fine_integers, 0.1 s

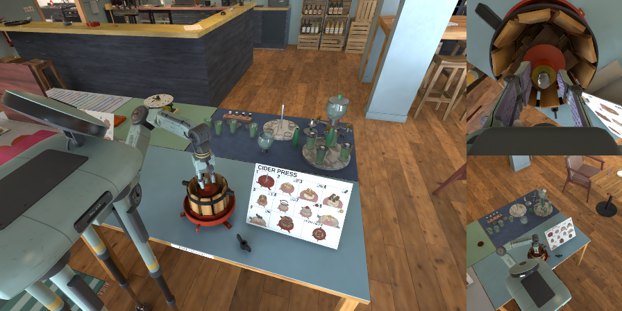R 420 -281 198, 0 0 -100, 70 -71 0, 41. Base. Camera -280 -662 952, 74 26 -62, 31 -95 -4
42014,-28118,19785,-29025,-11924,14,4096,0,0,0

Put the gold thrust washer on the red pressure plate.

42005,-28119,19800,-29035,-11931,23,4712,-15,20,3
